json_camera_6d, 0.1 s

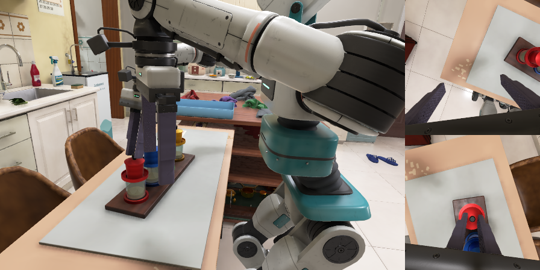R -185 47 692, -18 98 10, -83 -21 51, 23. L -83 44 462, -4 95 32, -37 -31 88, 128. Base. Camera 439, 4 -95 -32
{"right": {"position": [-0.185, 0.047, 0.692], "rotation": [-0.522, -0.007, -0.853, -0.833, -0.211, 0.511], "gripper": 0.023}, "left": {"position": [-0.083, 0.044, 0.462], "rotation": [-0.929, 0.081, -0.361, -0.368, -0.313, 0.876], "gripper": 0.128}, "base": [0.000, 0.000, 0.000]}

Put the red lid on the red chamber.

{"right": {"position": [-0.185, 0.048, 0.692], "rotation": [-0.521, -0.007, -0.853, -0.834, -0.210, 0.511], "gripper": 0.025}, "left": {"position": [-0.083, 0.044, 0.462], "rotation": [-0.929, 0.081, -0.361, -0.368, -0.313, 0.876], "gripper": 0.128}, "base": [0.000, 0.000, 0.000]}
